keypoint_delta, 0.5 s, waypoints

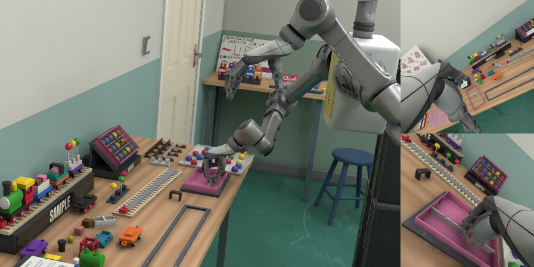R 108 777 2048, -7 100 2, -98 -7 20, 0, tips 17 42 134, 26 56 135, 8 56 135, -11 47 60. L 159 297 1354, 0 100 0, 99 0 -14, 104, tips 9 10 133, 25 -112 135, 6 -113 135, -11 -113 131. Base. Camera 802, 2 28 96, 100 -8 0

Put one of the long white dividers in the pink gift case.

R500500500511501498489499502t499493500i499509500m500509500r500499503 L500500500500500500500500500 B500500500
